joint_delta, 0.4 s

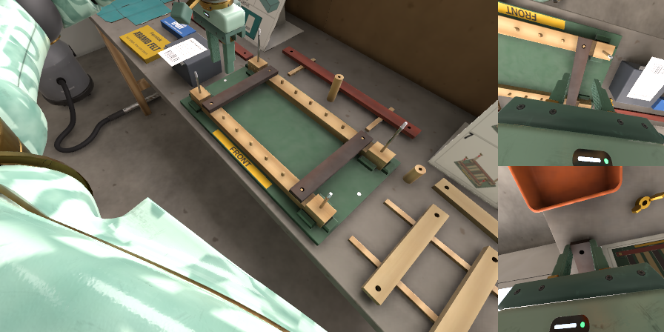R joints 71 66 -64 62 112 -100 39, 505 -576 834, 0 0 -100, 26 97 1, 33. L joints 89 62 -71 99 129 -124 65, 503 359 958, 0 1 -100, 26 97 1, 42. Torso joints 266. Base. Head 35 59. Camera 152 39 1285, 42 30 -86, 57 -82 0

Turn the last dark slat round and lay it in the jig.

R515510502514512475516491 L501500499499502499501500 B500500500 E499500
